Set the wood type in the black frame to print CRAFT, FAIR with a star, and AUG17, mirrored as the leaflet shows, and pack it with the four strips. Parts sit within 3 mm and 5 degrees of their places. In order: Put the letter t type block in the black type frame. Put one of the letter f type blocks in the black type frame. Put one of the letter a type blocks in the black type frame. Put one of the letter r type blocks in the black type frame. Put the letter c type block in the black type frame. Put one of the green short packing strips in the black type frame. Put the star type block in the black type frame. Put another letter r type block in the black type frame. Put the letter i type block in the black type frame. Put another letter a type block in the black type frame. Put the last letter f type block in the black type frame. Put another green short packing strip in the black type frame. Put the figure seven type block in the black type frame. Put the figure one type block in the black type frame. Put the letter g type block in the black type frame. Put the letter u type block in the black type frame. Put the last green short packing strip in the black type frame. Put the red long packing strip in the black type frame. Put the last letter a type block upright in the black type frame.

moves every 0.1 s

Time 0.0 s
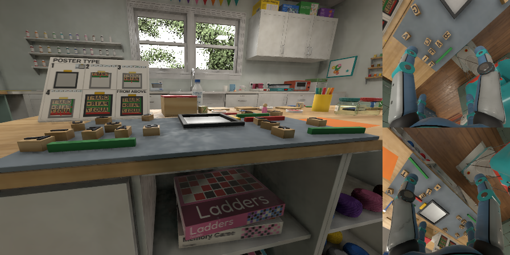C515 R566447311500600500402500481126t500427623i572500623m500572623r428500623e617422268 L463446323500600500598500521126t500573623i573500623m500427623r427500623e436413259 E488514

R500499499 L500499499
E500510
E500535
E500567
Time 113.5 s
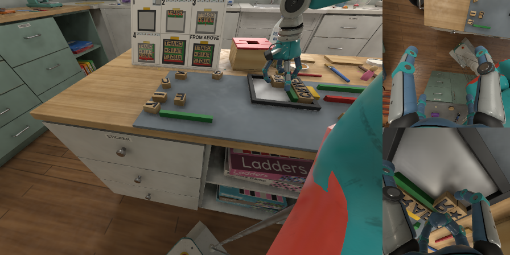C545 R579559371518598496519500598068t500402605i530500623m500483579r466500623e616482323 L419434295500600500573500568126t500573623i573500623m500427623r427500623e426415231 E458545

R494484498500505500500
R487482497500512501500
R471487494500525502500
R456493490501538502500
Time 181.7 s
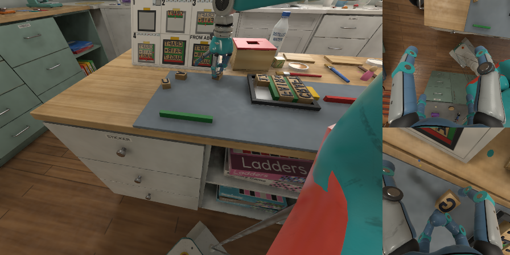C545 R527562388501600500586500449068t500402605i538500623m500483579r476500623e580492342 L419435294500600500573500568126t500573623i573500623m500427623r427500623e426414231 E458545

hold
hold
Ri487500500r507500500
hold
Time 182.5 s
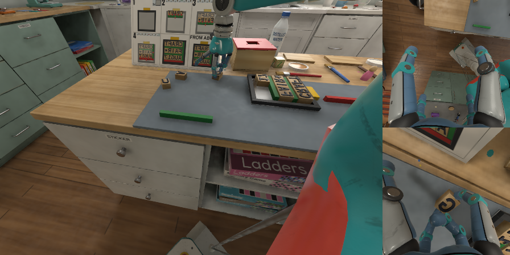C545 R527561388501600500586500449068t500402605i528500625m500483579r478500625e580492342 L419435294500600500573500568126t500573623i573500623m500427623r427500623e426414231 E458545

Ri487500497r515500495
Rr518500493
R501500500
hold
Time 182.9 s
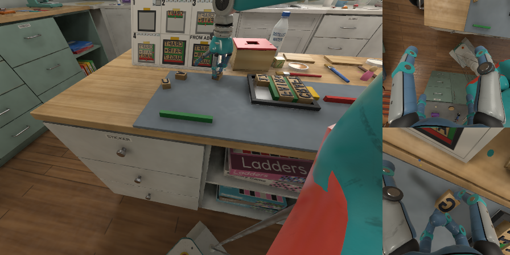C545 R527561388501600500586500449068t500402605i528500625m500483579r479500626e580492342 L419435294500600500573500568126t500573623i573500623m500427623r427500623e426414231 E458545

hold
R501496500
R501491500
R501482500
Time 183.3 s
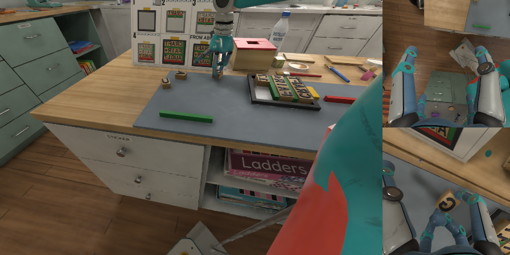C545 R527559388501600500586499449068t500402605i529500626m500483579r480500626e580491342 L419435295500600500573500568126t500573623i573500623m500427623r427500623e426414231 E458545

R502475499501501500500
R505480496501505500500
R510489493501510499500
R521495486501520498500
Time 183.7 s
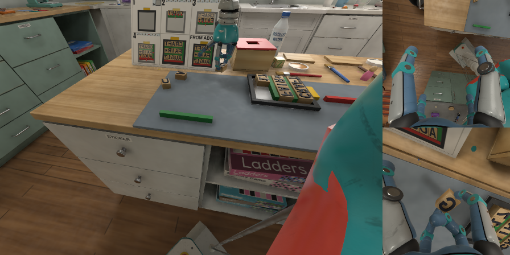C545 R530552386502600502579500439068t500402605i529500626m500483579r480500626e584487342 L419435295500600500573500568126t500573623i573500623m500427623r427500623e426414231 E458545

R532497480502530498500
R537498476503536497500
R539499474502539496500
R540499474502540496500
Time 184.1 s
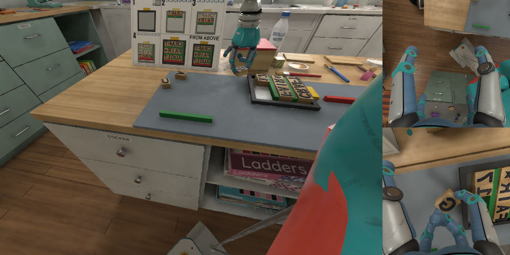C545 R547552376508600503535500406068t500402605i529500626m500483579r480500626e599481336 L419435294500600500573500568126t500573623i573500623m500427623r427500623e426414231 E458545

R539499475501539496500
R535499478500535496500
R530500480500530496500
R520500487500520498500
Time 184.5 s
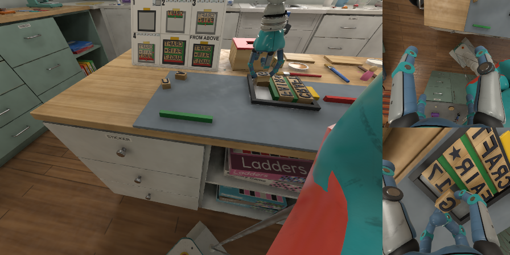C545 R561552367514599499487501401068t500402605i529500626m500483579r480500626e609472331 L419435294500600500573500568126t500573623i573500623m500427623r427500623e426414231 E458545

R510499494500510499500
R504499498500504499500
hold
R501499499
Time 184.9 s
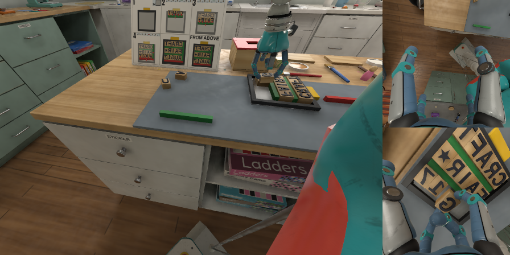C545 R563553366515599499481501402068t500402605i529500626m500483579r480500626e610470330 L419435294500600500573500568126t500573623i573500623m500427623r427500623e426414231 E458545

hold
hold
hold
R500499500
